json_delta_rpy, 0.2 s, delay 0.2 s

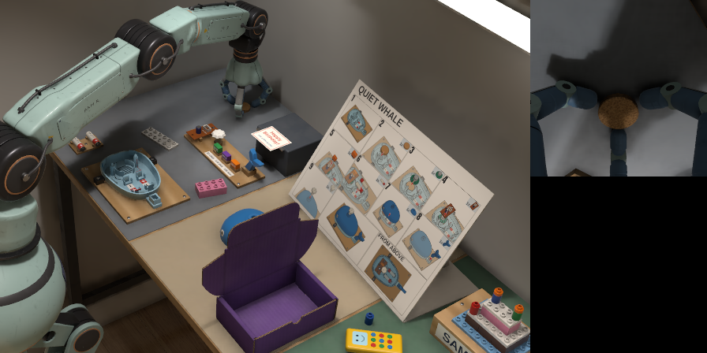R 643 201 0, 0 0 -100, 27 -96 0, 47, tips 0 -32 133, 27 15 133, -27 15 132. Base. Camera -413 -1255 1204, 49 62 -62, 81 -58 6

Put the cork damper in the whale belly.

{"arm": {"grip": 0.22, "thumb": {"thumb_x": 0.0, "thumb_y": 4.8, "thumb_z": -0.1}, "index": {"index_x": -2.8, "index_y": -1.5, "index_z": -0.1}, "middle": {"middle_x": 2.7, "middle_y": -1.5, "middle_z": -0.1}}}
